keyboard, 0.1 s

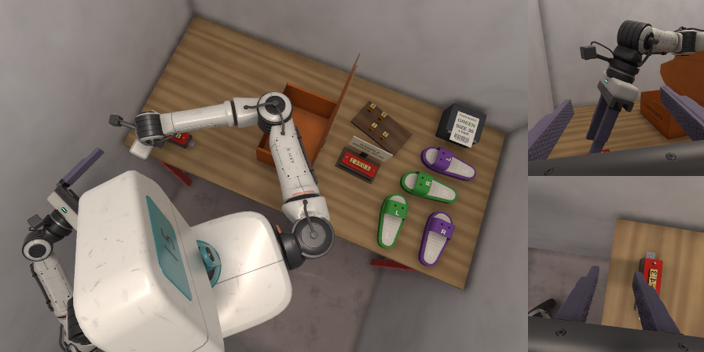R -363 963 333, -36 92 16, 39 -1 92, 50. L -389 818 215, 64 0 77, 76 -14 -64, 128. Base. Camera 1940, 0 97 23, 100 0 0

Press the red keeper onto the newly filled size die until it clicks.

esc
